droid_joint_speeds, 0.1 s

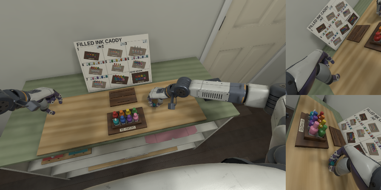R joints 55 56 -85 104 68 -32 -5, 499 -166 832, 3 5 -100, 58 81 6, 10, tips 15 32 125, 24 55 126, 7 58 125, -10 41 66, -21 39 59. L joints 63 76 -76 118 64 -48 24, 501 293 964, 0 0 -100, -91 42 0, 25, tips 15 -19 125, 15 -74 125, 6 -43 74, -10 -40 66, -22 -39 59. Torso joints 746. Base. Camera 122 -16 1449, 59 -13 -80, -22 -98 0

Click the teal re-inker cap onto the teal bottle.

[0.21, 0.15, 0.13, 0.30, 0.12, -0.30, 0.11, 1.00, 0.004, 0.041, -0.015, -0.004, -0.011, -0.009, -0.005, -0.016, -0.005, 0.000, 0.000, -0.010, 0.008, 0.008, -0.017, 0.00, 0.00, 0.00, 0.00, 0.00, 0.00, 0.00, 0.74, 0.000, 0.000, 0.000, 0.000, 0.000, 0.000, 0.000, 0.000, 0.000, 0.000, 0.000, 0.000, 0.000, 0.000, 0.000, 0.000, 0.000, 0.000, 0.00]
